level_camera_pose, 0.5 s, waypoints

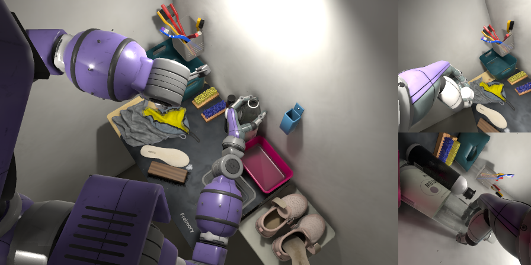R 134 768 455, 82 0 57, -57 0 82, 30, tips 15 21 124, 21 72 125, 4 61 125, -12 61 122. L -131 607 390, 0 100 0, 62 0 -79, 23, tips 16 -28 124, 25 -65 125, 7 -66 125, -10 -43 56. Camera 957, -5 90 44, 100 5 0
R533692364582500557443500582030t500500500i500500500m500500500r500500500 L467652347500600500562500421023t500500500i500500500m500500500r500500500

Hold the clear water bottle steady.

R534692364582500557443500582000t502528491i500486496m500491497r500499499 L467652347500600500562500421007t504464484i496519493m498517493
